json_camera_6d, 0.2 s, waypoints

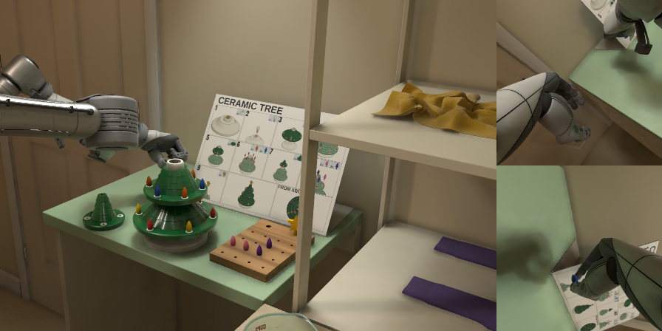R -179 22 1533, 62 78 2, 41 -35 84, 0, tips 17 39 134, 17 63 136, 7 47 73, -11 45 65. L -495 -67 1593, -2 93 36, -82 19 -53, 44, tips 14 -21 134, 25 -81 135, 7 -81 136, -11 -44 71. Base. Camera 655, 2 -93 -36
{"right": {"position": [-0.179, 0.022, 1.533], "rotation": [-0.669, 0.514, 0.536, 0.410, -0.347, 0.844], "gripper": 0.000, "thumb": [0.017, 0.039, 0.134], "index": [0.017, 0.063, 0.136], "middle": [0.007, 0.047, 0.073], "ring": [-0.011, 0.045, 0.065]}, "left": {"position": [-0.495, -0.067, 1.593], "rotation": [0.566, 0.305, -0.766, -0.824, 0.191, -0.533], "gripper": 0.044, "thumb": [0.014, -0.021, 0.134], "index": [0.025, -0.081, 0.135], "middle": [0.007, -0.081, 0.136], "ring": [-0.011, -0.044, 0.071]}, "base": [0.000, 0.000, 0.000]}

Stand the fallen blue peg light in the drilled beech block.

{"right": {"position": [-0.163, 0.013, 1.511], "rotation": [-0.676, 0.403, 0.617, 0.485, -0.387, 0.784], "gripper": 0.000, "thumb": [0.017, 0.045, 0.133], "index": [0.018, 0.056, 0.134], "middle": [0.006, 0.047, 0.073], "ring": [-0.011, 0.045, 0.065]}, "left": {"position": [-0.495, -0.067, 1.593], "rotation": [0.566, 0.308, -0.765, -0.824, 0.191, -0.533], "gripper": 0.044, "thumb": [0.014, -0.020, 0.134], "index": [0.025, -0.081, 0.135], "middle": [0.007, -0.081, 0.135], "ring": [-0.011, -0.044, 0.071]}, "base": [0.000, 0.000, 0.000]}
